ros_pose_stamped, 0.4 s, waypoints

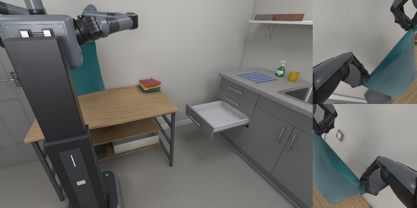R 601 -182 1363, 5 1 -100, 96 27 5, 0, tips 16 33 123, 24 47 124, 6 49 125, -13 48 121. L 595 45 1360, 4 -1 -100, -97 24 -4, 0, tips 13 -43 122, 23 -43 122, 6 -55 126, -13 -48 121. Base. Camera -920 -238 1515, 83 -28 -48, -33 -94 -1
right_pose: {position: {x: 0.6012, y: -0.1825, z: 1.3633}, orientation: {x: 0.605, y: 0.796, z: 0.018, w: 0.017}}
right_gripper: {position: 0.0000}
right_thumb: {thumb_x: 0.0160, thumb_y: 0.0333, thumb_z: 0.1227}
right_index: {index_x: 0.0235, index_y: 0.0474, index_z: 0.1239}
right_middle: {middle_x: 0.0056, middle_y: 0.0488, middle_z: 0.1250}
right_ring: {ring_x: -0.0126, ring_y: 0.0478, ring_z: 0.1213}
left_pose: {position: {x: 0.5952, y: 0.0453, z: 1.3597}, orientation: {x: -0.615, y: 0.788, z: -0.018, w: 0.012}}
left_gripper: {position: 0.0000}
left_thumb: {thumb_x: 0.0127, thumb_y: -0.0425, thumb_z: 0.1223}
left_index: {index_x: 0.0231, index_y: -0.0431, index_z: 0.1223}
left_middle: {middle_x: 0.0056, middle_y: -0.0545, middle_z: 0.1261}
left_ring: {ring_x: -0.0126, ring_y: -0.0479, ring_z: 0.1210}
base: {forward: 0.0000, left: 0.0000, turn_left: 0.000}

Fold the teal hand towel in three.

right_pose: {position: {x: 0.6456, y: -0.2011, z: 1.3646}, orientation: {x: 0.604, y: 0.796, z: 0.020, w: 0.025}}
right_gripper: {position: 0.0009}
right_thumb: {thumb_x: 0.0220, thumb_y: 0.0723, thumb_z: 0.1026}
right_index: {index_x: 0.0214, index_y: 0.0244, index_z: 0.1115}
right_middle: {middle_x: 0.0056, middle_y: 0.0358, middle_z: 0.1174}
right_ring: {ring_x: -0.0122, ring_y: 0.0478, ring_z: 0.1213}
left_pose: {position: {x: 0.6408, y: 0.0283, z: 1.3603}, orientation: {x: -0.618, y: 0.785, z: -0.025, w: 0.011}}
left_thumb: {thumb_x: 0.0234, thumb_y: -0.0796, thumb_z: 0.1003}
left_index: {index_x: 0.0220, index_y: -0.0242, index_z: 0.1115}
left_middle: {middle_x: 0.0056, middle_y: -0.0384, middle_z: 0.1178}
left_ring: {ring_x: -0.0131, ring_y: -0.0478, ring_z: 0.1210}
